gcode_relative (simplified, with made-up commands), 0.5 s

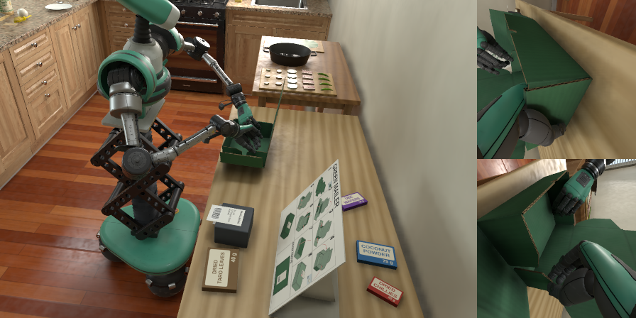R 495 -120 97, 67 -5 -74, 8 100 0, 2, tips 14 34 124, 21 51 125, 3 52 124, -13 52 121, -28 86 109. L 490 136 25, 69 1 -72, 6 100 8, 6, tips 15 -36 124, 21 -57 125, 4 -57 124, -12 -65 121, -28 -57 109. Base. Camera 518 -1400 935, -5 82 -57, 99 10 5

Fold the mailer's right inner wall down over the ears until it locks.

T1 G91 G1 X-13.7 Y-67.4 Z63.1 A7.7 B15.1 C2.6 S29.9
T1 M100 (thumb) 1.1 -11.5 0.3
T1 M100 (index) -0.2 16.4 0.1
T1 M100 (middle) 0.4 16.3 0.9
T1 M100 (ring) 0.1 11.9 0.2
T1 M100 (little) 0.5 12.3 -4.9
T2 G91 G1 X0.0 Y0.0 Z0.0 A0.0 B0.0 C0.0 S0.2
